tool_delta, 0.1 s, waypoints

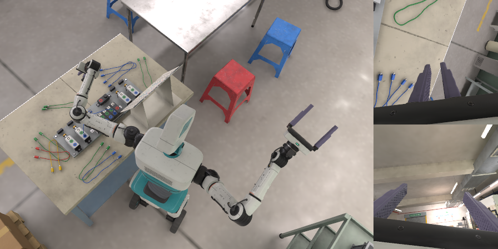R 701 1134 609, 57 -62 53, 78 23 -57, 128. L -499 1754 1171, -47 83 31, -84 -53 12, 22. Base. Camera 1995, 9 90 43, 99 -10 0

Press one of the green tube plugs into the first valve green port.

R500500500500500500500 L568537538495509528500 B500500500
